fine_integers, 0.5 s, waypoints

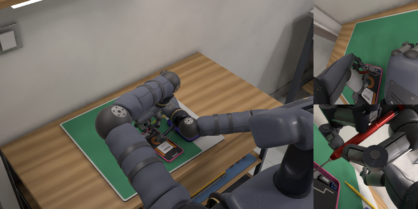R 720 29 836, 77 -5 -64, 62 31 73, 0, tips 35 65 102, 21 42 64, 5 40 64, -10 38 59, -22 38 55. L 586 108 843, -18 -16 -97, -35 -91 22, 0, tips 18 -36 107, 19 -57 108, 6 -45 63, -10 -43 56, -22 -42 51. Base. Camera -283 470 1796, 69 -31 -66, -39 -92 2
72007,2914,83561,13958,18722,6046,0,3474,6508,10196,2069,4175,6391,536,4004,6422,-986,3797,5900,-2212,3779,5484,58581,10760,84328,28867,-5543,-2132,0,1802,-3612,10651,1865,-5675,10769,594,-4508,6294,-1028,-4278,5566,-2206,-4176,5114,0,0,0

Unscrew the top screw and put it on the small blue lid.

72071,2913,83504,13962,18728,6043,0,3431,6546,10167,2059,4167,6455,538,3973,6426,-988,3801,5892,-2180,3737,5499,58524,10545,84093,29226,-2038,-1861,0,1947,-4519,10150,1991,-5186,10527,597,-4504,6298,-1059,-4215,5616,-2166,-4174,5118,-1,-4,0
